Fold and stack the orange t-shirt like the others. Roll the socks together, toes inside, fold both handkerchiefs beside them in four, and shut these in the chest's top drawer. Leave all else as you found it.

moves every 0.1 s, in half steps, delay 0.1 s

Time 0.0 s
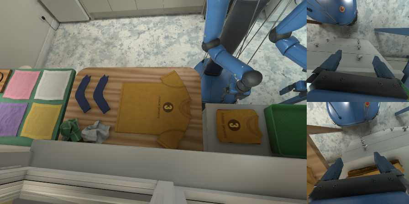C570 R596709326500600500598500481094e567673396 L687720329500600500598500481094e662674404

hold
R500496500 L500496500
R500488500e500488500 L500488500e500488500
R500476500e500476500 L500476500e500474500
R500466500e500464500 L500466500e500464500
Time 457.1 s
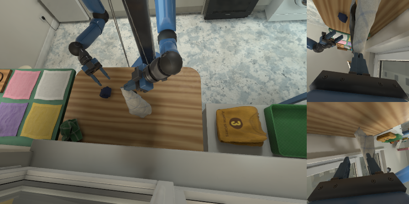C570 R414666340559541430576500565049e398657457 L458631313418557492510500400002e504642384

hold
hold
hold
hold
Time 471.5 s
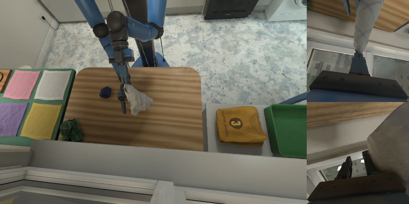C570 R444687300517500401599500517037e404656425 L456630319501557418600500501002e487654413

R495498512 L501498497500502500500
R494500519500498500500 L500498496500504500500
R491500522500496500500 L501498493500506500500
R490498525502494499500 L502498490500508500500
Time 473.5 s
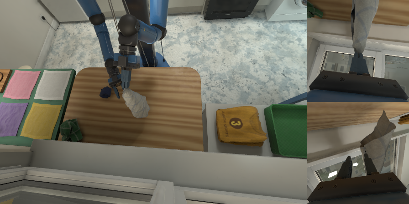C570 R434685326538506408593500538037e392657454 L457629313481557420597500476002e491654410

R488494529503488501500 L500500500500508500500
R487494527504488503500 L501500502500508500500
R489496526504488503500 L501498502500508500500
R490496521503490501500 L500498500500506500500
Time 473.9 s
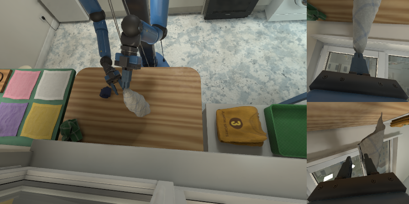C570 R431684332546509412589500546037e392657459 L457629313476557422595500470002e492654410

R492498515 L500500500500504500500
R494498510500496500500
hold
hold
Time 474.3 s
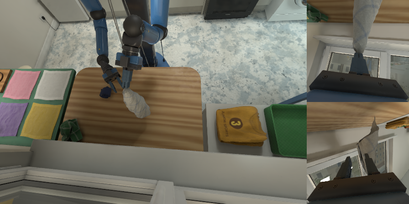C570 R429684335550510414586500551040e393656462 L457629313473557423594500467002e492654409

hold
hold
hold
hold
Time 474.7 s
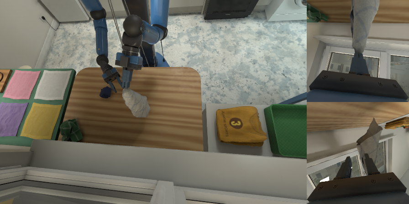C570 R429684335551510414586500551040e393656462 L457629313473557423594500467002e492654409

hold
hold
hold
hold
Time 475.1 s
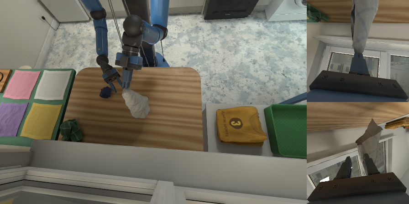C570 R429684335551510414586500551040e393656462 L457629313473557423594500467002e492654409

hold
hold
hold
hold
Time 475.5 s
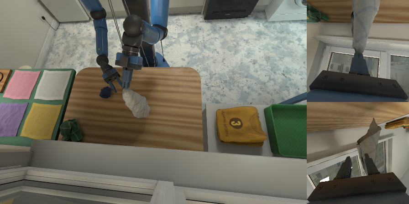C570 R429684335551510414586500551040e393656462 L457629313473557423594500467002e492654409

hold
hold
hold
hold
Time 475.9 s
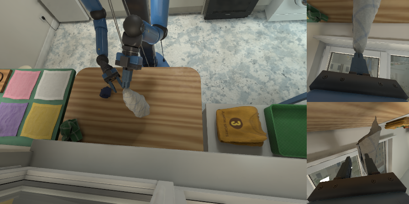C570 R429684335551510414586500551040e393656462 L457629313473557423594500467002e492654409

hold
hold
hold
hold
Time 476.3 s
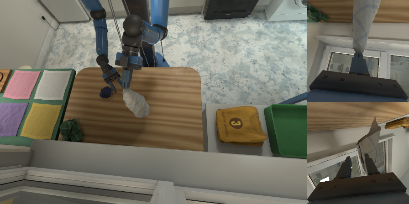C570 R429684335551510414586500551040e393656462 L457629313473557423594500467002e492654409

hold
hold
hold
hold
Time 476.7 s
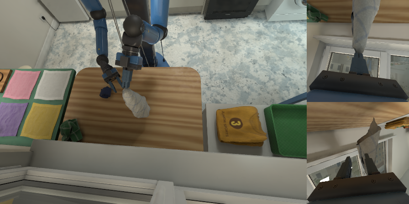C570 R429684335551510414586500551040e393656462 L457629313473557423594500467002e492654409

hold
hold
hold
hold
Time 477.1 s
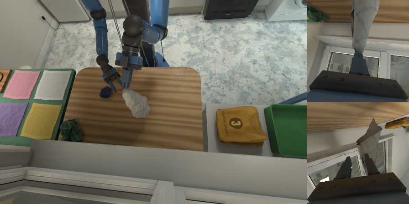C570 R429684335551510414586500551040e393656462 L457629313473557423594500467002e492654409

hold
hold
hold
hold
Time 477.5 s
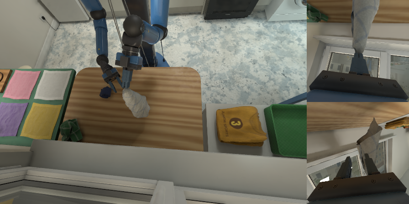C570 R429684335551510414586500551040e393656462 L457629313473557423594500467002e492654409

hold
hold
hold
hold
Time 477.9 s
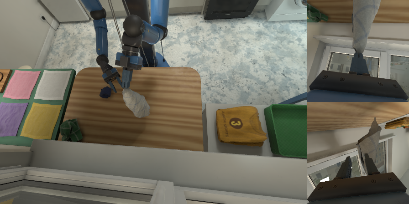C570 R429684335551510414586500551040e393656462 L457629313473557423594500467002e492654409

hold
R494500505503500501500 L494500505500502500500
R487500509504498503500 L489500513500506500500
R480500513505494504500 L482500523498508501500
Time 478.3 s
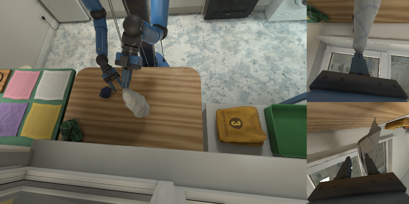C570 R428684336551512415586500551040e393656463 L457629314472557423594500466002e492654410

R472502516508492507500 L476500528498512501500
R466504522511492508500 L470502533499516503500
R463504524512490510500 L466502538499518503500
R461506525513488511500 L465504541498518501500
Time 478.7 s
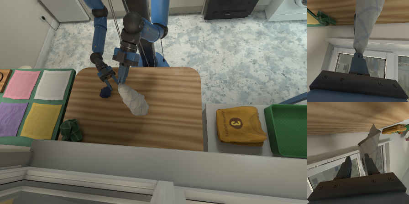C570 R422684340555520419583501556040e396656465 L451629320464556426590501457002e493655413

R459506525514490511500 L466502542498518501500
R457506526514490509500 L464502543498520501500
R458506528512488510500 L464502543498520501500
R457506526513488511500 L464502543498520501500
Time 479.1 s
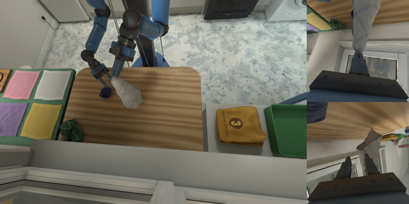C570 R412686346560532426577501563040e401655465 L443630330453555431583500444002e494656419

R459504525513490511500 L463504542498518501500
R461504525514490509500 L469504536499518503500
R466504522514488509500 L476506532499518503500
R476504515510490511500 L489510519500512500500
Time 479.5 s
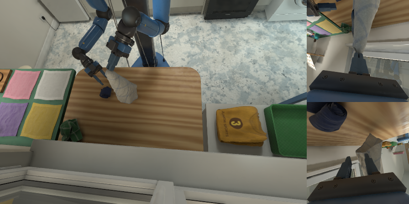C570 R404687352562544435572500569040e403656462 L436631338443554437574500433002e496657423

R484504508507492510500 L504516507501506497500
R491504505509492509500 L516520496
R496504502509492509500 L524522490502502499500
R500504500506492508500 L527524486504500498500
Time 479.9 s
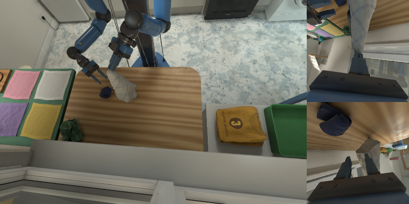C570 R400688354563552443567500574040e402657458 L437635339441554440571500430002e497657426

R502502499506492508500 L529526483
R504502498505494506500 L531526482502500499500
R505502497505496504500 L532526484501500497500
R507502496502498504500 L534526483501500497500
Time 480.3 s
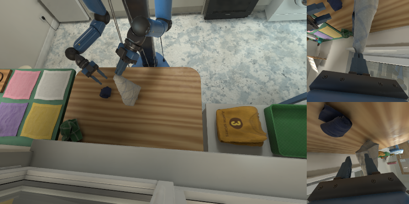C570 R401689354563558448563500577040e400657455 L444640336442556441571500430002e499658428

R507502496502498504500 L536528482
R507502496502498504500 L536528482502500499500
R507502496502498504500 L532526484503498496500
L519516488
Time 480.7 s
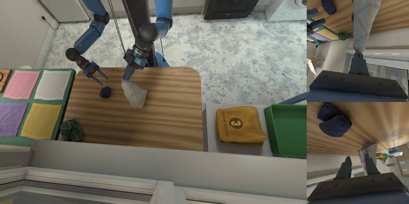C570 R402689353562561450562500578040e400657454 L451647332443558442571500430002e501658430

L504506495500500500500
hold
hold
L501498502
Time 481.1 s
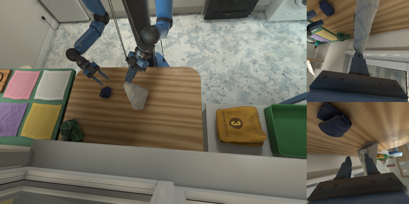C570 R403689353562561451562501579040e399657454 L453648330443558442571500430002e501658430

hold
hold
hold
L502500499
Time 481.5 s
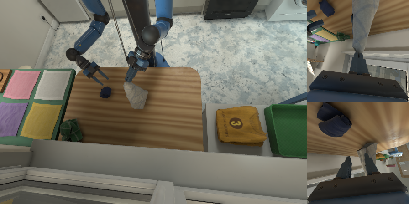C570 R403689353562561451562501579040e399657454 L453648331443558442571500430002e501658430

R504502498503500501500 L514512493502500499500
R507502496504498503500 L528522484
R507502496502498504500 L535528480501500497500
R507502496502498504500 L535530480
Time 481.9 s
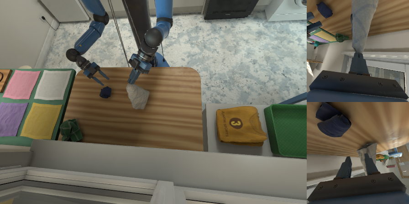C570 R404690352562563452561500579040e399657454 L457651328443559442571500430002e501658430

R508502498502498504500 L536528482502500499500
R508502498502498504500 L534528483504500498500
R507504496504498503500 L534528483
R509504495504498503500 L536528482501500497500
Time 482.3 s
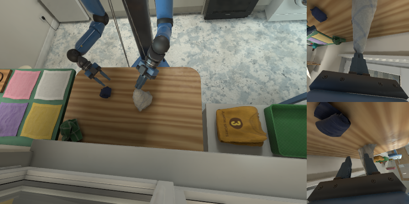C570 R405690352561565454560500580040e398657453 L464658324444561443571500430002e502658429

R511502495502498504500 L535528480501500497500
R512502492502498504500 L533528481503500496500
R514502493502498504500 L534528483
R516502492502498504500 L536528482504500498500
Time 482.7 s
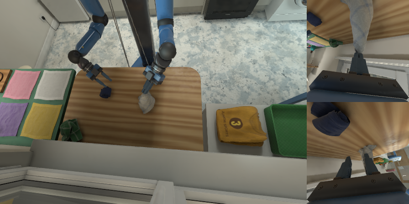C570 R408691350560567456559500581040e397658452 L472664320445562444571500430002e502658427

R516502492502498504500 L536528482
R515502490502498504500 L533528481503500496500
R517502489502498504500 L535528480
R517502489504498503500 L536528482503498496500
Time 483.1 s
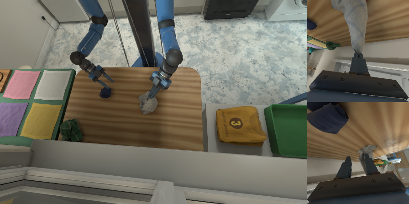C570 R411692348559570458558501582040e396658450 L480670315446564446571500429002e503657423

R518502491 L534528483
R518502491501498502500 L533526481503500496500
R518502491502496504500 L536528482503500496500
R517502489502496504500 L536528482503500496500
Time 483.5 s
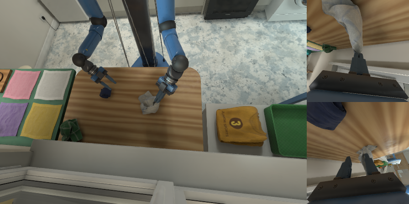C570 R415693346558571461556500583040e395658448 L487677311448566447571500430002e505657420

R518502491502498504500 L533526481504500498500
R516504492502498504500 L531526482504500498500
R514502493 L528522485
R512500492501498502500 L525520487501500497500
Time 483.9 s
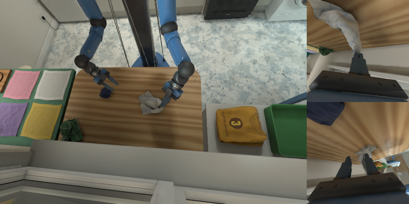C570 R419693343557574463554500584040e395658445 L494683307448568448571501430002e507656415

R509500495 L520514490501498497500
R505500497 L512510494
R504502498 L506506499
R502500499
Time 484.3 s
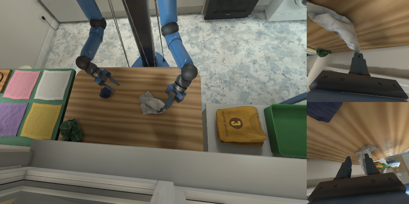C570 R421693342557574464554500584040e395658443 L498686305450569448572500430002e508655412

L500500500
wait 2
L500498500
hold
R504500498501500502500
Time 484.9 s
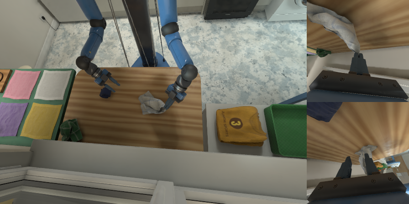C570 R421694342557574463554500584040e395658443 L498686305450569448572500430002e508655412

R511500495504500503503
R522500491505502504500
R531502486505502506505
R540502482507504510500
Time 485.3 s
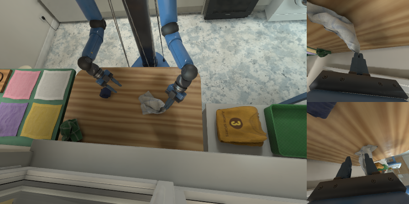C570 R424694341554576465555500584040e395658441 L498686305450569448572500430002e508655412

R545502479508504512504
R547502478506504512500
R545502479508504512500
R547502478508504512500
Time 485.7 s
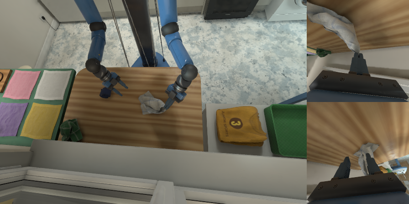C570 R434695336546583468557500582048e396658434 L498686305450569448572500430002e508655412

R547502478507504510505
R547502478507504510500
R545502479509502509500
R542500481510500506500
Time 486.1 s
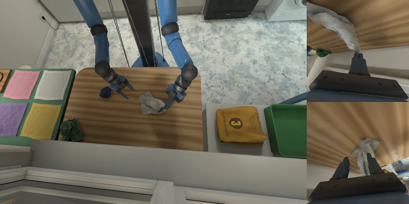C570 R445695331539588472559499580053e400656425 L498686305450569448572500430002e508655412

R525500487
hold
R500498500500500500503
R498498501
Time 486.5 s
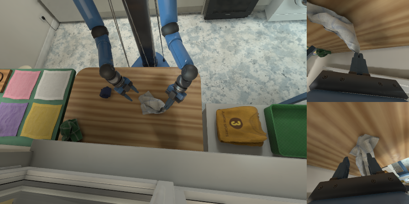C570 R449696329537590476560497580053e403654418 L498686305450569448572500430002e508655412

hold
hold
hold
hold
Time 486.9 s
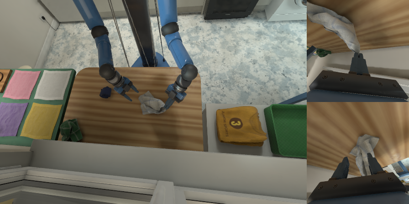C570 R449695329537590476560497580056e403654418 L498686305450569448572500430002e508655412

hold
R504498500498500496500
R513494498496498493500
R521492496494496492500
R531490495492492488500
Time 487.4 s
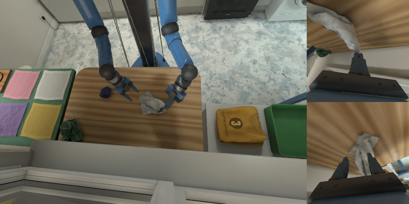C570 R450695328539588475559497581056e403654419 L498686305450569448572500430002e508655412

R540484495489492483500
R545478495485492480500
R551474494484490477500
R554468492481490472500
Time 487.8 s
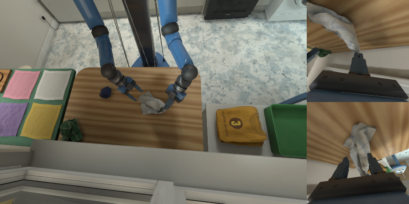C570 R458692327550581470554498584056e403654420 L498686305450569448572500430002e508655412

R558460490479492468500
R558452490478494466500
R555444490475496464500
R550436488474500462500
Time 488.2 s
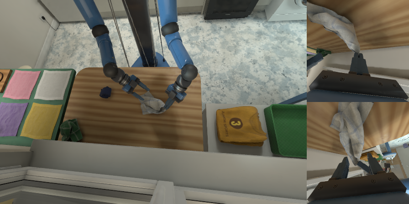C570 R471683325569562463548499588056e403655421 L498686305450569448572500430002e508655412

R543430487475504461500
R532428484475510459500
R521426480476516458500
R506428477479520459500
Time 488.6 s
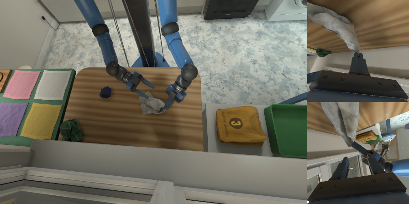C570 R480668322581531451551502586056e403656424 L498686305450569448572500430002e508655412

R491434473482526460500
R473446469485532463500
R458460467492538466500
R444476466500542469500
